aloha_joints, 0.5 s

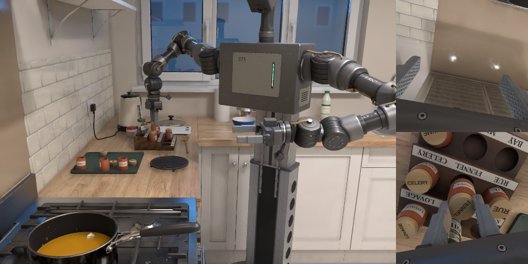R joints 67 129 -104 119 -55 -2 100, 51 -638 1040, 0 0 -100, 38 93 0, 32. L joints 67 62 -100 124 20 -6 65, 531 155 1209, 60 -80 -3, 80 60 0, 109. Torso joints 899. Base. Camera 1454 673 1496, -78 -57 -26, -59 81 1
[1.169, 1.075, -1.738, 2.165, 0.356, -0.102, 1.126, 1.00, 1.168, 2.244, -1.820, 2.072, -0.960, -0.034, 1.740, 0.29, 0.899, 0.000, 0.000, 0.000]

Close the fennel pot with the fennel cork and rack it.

[1.169, 1.075, -1.738, 2.164, 0.356, -0.101, 1.126, 1.00, 1.213, 2.195, -1.942, 2.028, -0.888, -0.081, 1.714, 0.18, 0.899, 0.000, 0.000, 0.000]
